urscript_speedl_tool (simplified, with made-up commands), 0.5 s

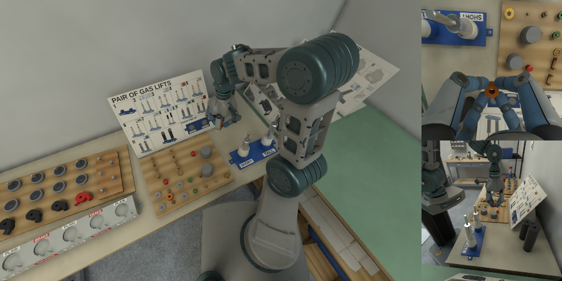R 42 606 482, -1 100 0, -96 -1 27, 20, tips 0 -20 157, 20 0 157, 0 20 157, -20 0 157. Base. Head 1 57. Camera 788, 0 84 55, 100 0 0

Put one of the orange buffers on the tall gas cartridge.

speedl(in_tool([-0.050, -0.201, -0.124, 0.00, 0.00, 0.00]), a=5)
rq_move(246)
set_thumb([0.000, 0.000, 0.000])
set_index([0.000, 0.000, 0.000])
set_middle([0.000, 0.000, 0.000])
set_ring([0.000, 0.000, 0.000])
set_base([0.000, 0.000, 0.000])
set_head([0.00, 0.00])
